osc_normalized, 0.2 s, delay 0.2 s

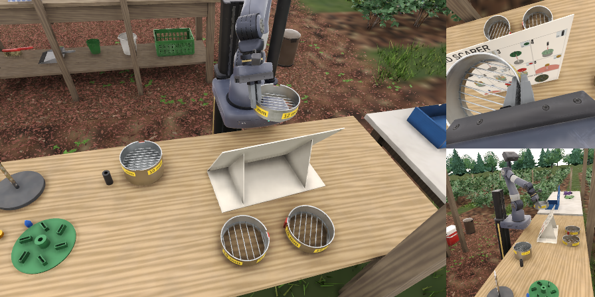R 338 -65 320, 48 6 -87, 11 -99 0, 5. Base. Camera 994 -352 835, -67 20 -72, 23 97 5

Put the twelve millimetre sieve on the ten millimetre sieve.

[0.016, -0.255, -0.062, 0.001, -0.002, 0.095, 1.00, 0.000, 0.000, 0.000]
